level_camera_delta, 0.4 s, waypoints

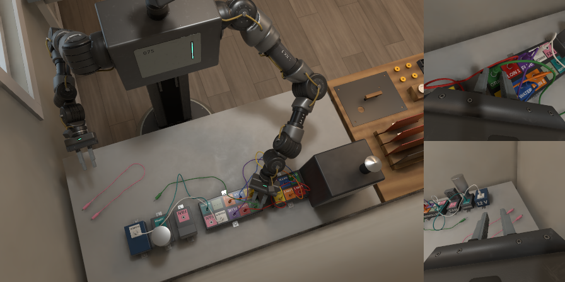R -440 1312 355, 30 35 -89, -95 0 -32, 26. L 215 1420 228, -23 71 -67, -94 0 33, 25. Base. Camera 1489, 2 94 33, 100 -2 0

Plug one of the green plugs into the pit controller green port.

R500500500500500500500 L503435536496515488501 B500500500
